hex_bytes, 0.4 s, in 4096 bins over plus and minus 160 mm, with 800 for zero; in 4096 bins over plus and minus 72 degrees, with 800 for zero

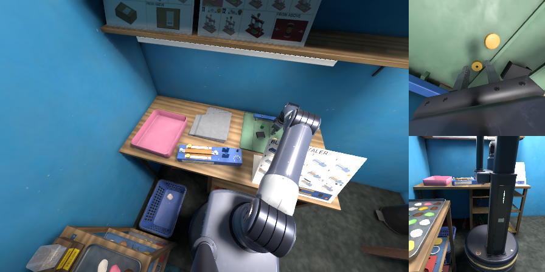R 503 794 571, 0 100 1, -79 1 -61, 38. Base. Head 14 56. Camera 1605, 0 83 56, 100 0 0

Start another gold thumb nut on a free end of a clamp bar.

80380284F800800800A78800800800800800
